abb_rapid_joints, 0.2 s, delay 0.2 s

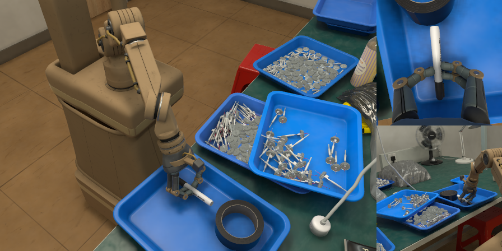R joints 31 47 74 5 40 49, 490 -217 18, 44 -9 -89, -19 -98 0, 8, tips 0 -14 109, 10 9 109, -10 9 108. Torso joints 280. Camera 719 -547 642, -41 57 -71, 81 58 0
MoveAbsJ [30.9,47.3,73.7,5.2,40.2,48.7], vmax, fine, tool0;
g_MoveTo 7.8;
Set_thumb [0.0,-13.5,108.5];
Set_index [9.7,8.7,109.2];
Set_middle [-9.7,8.6,108.2];
Set_torso [279.9];

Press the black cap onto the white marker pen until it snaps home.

MoveAbsJ [29.9,53.5,61.3,-1.4,55.6,38.8], vmax, fine, tool0;
g_MoveTo 0.0;
Set_thumb [0.0,0.1,99.6];
Set_index [9.7,-3.8,101.2];
Set_middle [-9.7,-1.4,102.2];
